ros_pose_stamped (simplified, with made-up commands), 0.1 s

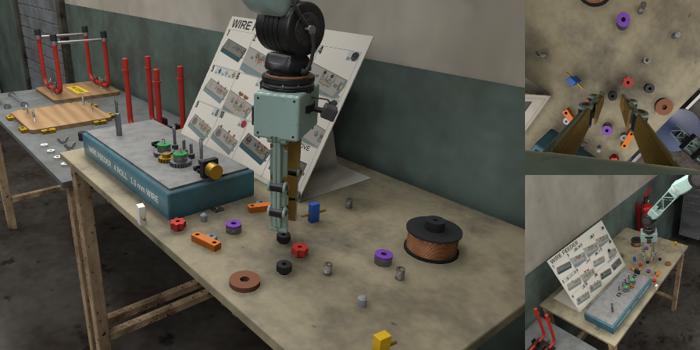R 863 -4 881, 0 0 -100, -86 -51 0, 41. Base. Camera 309 -644 1308, 57 73 -38, 79 -61 1
pose: {position: {x: 0.8626, y: -0.0038, z: 0.8812}, orientation: {x: 0.869, y: -0.495, z: -0.001, w: 0.002}}
gripper: {position: 0.0410}
base: {forward: 0.0000, left: 0.0000, turn_left: 0.000}

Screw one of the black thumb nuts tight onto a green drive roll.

pose: {position: {x: 0.8626, y: -0.0038, z: 0.8792}, orientation: {x: 0.869, y: -0.495, z: -0.001, w: 0.001}}
